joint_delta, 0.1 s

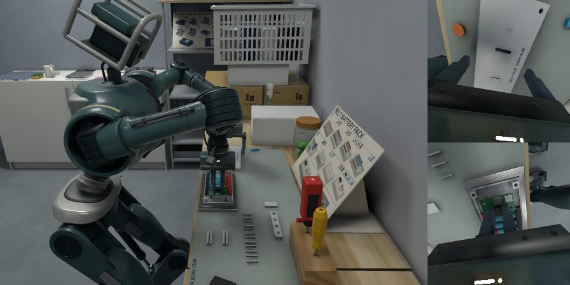R joints 109 9 -117 114 -80 62 7, 328 3 65, 0 -1 -100, -100 0 0, 15. L joints 109 74 -124 120 86 -74 132, 366 335 47, 0 0 -100, 100 -5 0, 110. Torso joints 294. Base. Camera 355 -1007 643, -4 92 -38, 100 3 -1

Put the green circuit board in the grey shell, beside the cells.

R496509497508486485504495
